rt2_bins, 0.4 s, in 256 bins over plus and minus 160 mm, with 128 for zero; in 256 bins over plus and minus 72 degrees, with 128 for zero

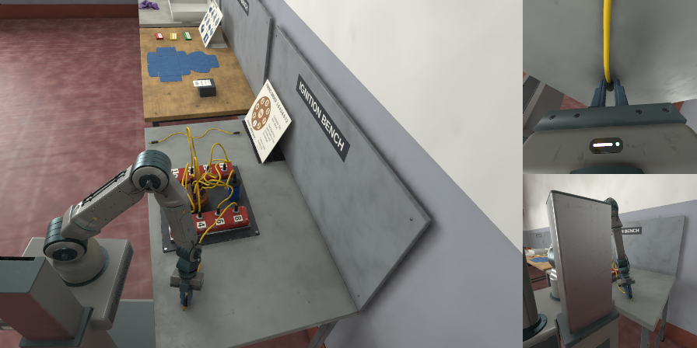R -8 -350 18, -41 7 -91, -14 -99 -1, 14. Base. Camera -518 -511 1210, 70 -8 -71, -3 -100 9

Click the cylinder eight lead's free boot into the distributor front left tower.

0 133 127 167 127 127 126 255 128 128 128
